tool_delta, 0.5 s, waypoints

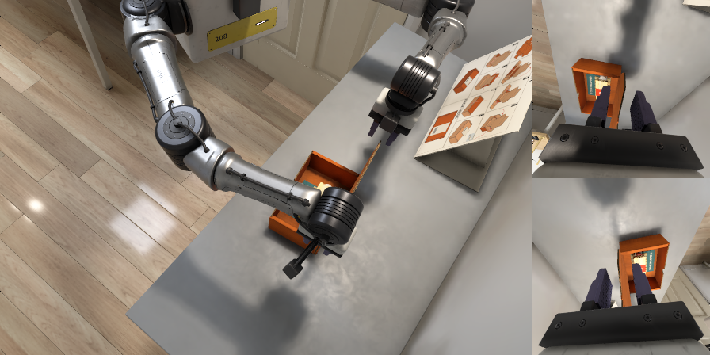R 157 825 298, 3 99 11, -86 -3 51, 34. L 320 825 563, -8 99 -7, 86 3 -51, 34. Base. Camera 1893, 5 88 47, 100 -6 0

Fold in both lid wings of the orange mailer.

R501492500500501500500 L500503500500499500500 B500500500
